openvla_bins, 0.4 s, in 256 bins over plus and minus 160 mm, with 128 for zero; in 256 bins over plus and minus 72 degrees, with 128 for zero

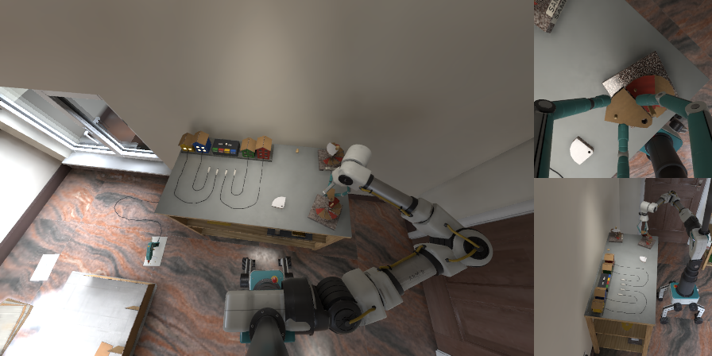R 310 68 870, 0 46 89, 3 89 -46, 40, tips 0 -26 198, 22 14 199, -23 14 199. Base. Camera 964, -1 -46 -89

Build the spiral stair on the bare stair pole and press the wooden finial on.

135 139 124 128 129 129 37 128 128 128 128 128 128 128 128 128 128 128 128
